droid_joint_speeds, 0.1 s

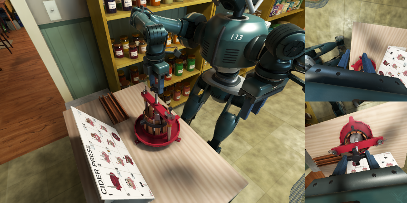R joints 110 21 -97 87 -71 92 76, 473 -60 1055, 0 0 -100, 19 98 0, 53. L joints 113 59 -88 109 -71 106 -54, 401 269 1096, 0 0 -100, 96 -28 0, 37. Torso joints 371. Base. Camera 828 327 1438, -49 -57 -66, -74 67 -4

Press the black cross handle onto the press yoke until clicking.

[-0.03, 0.01, -0.02, 0.02, -0.03, -0.03, 0.01, 0.61, 0.00, 0.00, 0.00, 0.00, 0.00, 0.00, 0.00, 0.67, 0.000, 0.000, 0.000, 0.00]
